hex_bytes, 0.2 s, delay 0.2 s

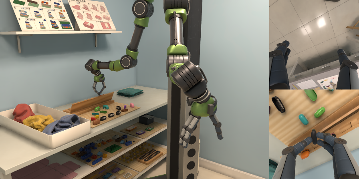R -299 482 1967, -6 100 1, -92 -5 -39, 10, tips 0 -13 144, 12 14 146, -12 14 146. L 227 361 777, 0 100 0, 94 0 34, 126, tips 0 75 145, 12 -74 147, -12 -74 147. Base. Camera 632, 0 23 97, 100 1 0

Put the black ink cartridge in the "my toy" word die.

7278638427F2811358FFF8008008008008008008008008007FB806802800800800000800800800800800800800800800800800800
